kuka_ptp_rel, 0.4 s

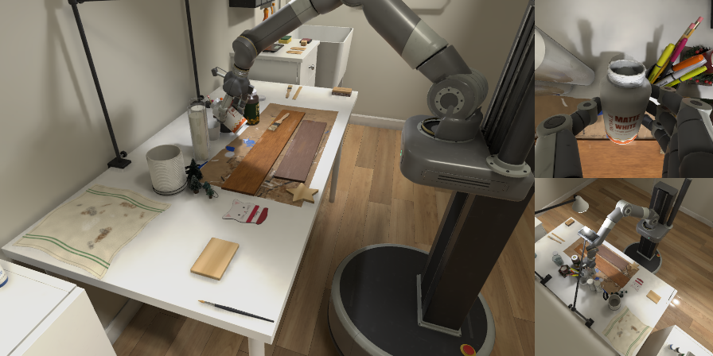R joints 22 48 16 77 -28 41 78, 802 -151 122, 36 -4 -93, -1 -100 4, 66, tips 0 -45 176, 30 42 178, 0 44 178, -30 42 178. Torso joints 691. Camera 248 969 657, 27 -78 -56, -94 -33 -1

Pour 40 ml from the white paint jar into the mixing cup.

PTP_REL {A1 -3.50, A2 6.96, A3 -2.29, A4 -13.30, A5 -3.76, A6 18.84, A7 -7.68}
GRIP(51.1)
